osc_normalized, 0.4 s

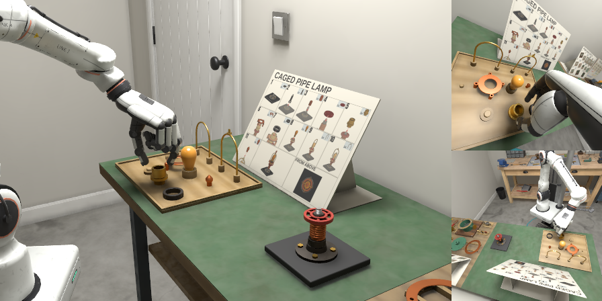R 361 378 82, 0 0 -100, 99 -13 0, 27, tips 21 32 177, 21 101 178, 9 61 106, -14 57 93, -30 55 85. Camera 477 -853 554, 5 94 -35, 100 -6 -1

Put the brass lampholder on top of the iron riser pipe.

[0.004, 0.031, -0.122, 0.000, 0.000, 0.000, 0.60, 0.000, 0.000, 0.000, 0.000, 0.000, 0.000, 0.000, 0.000, 0.000, 0.000, 0.000, 0.000, 0.000, 0.000, 0.000]
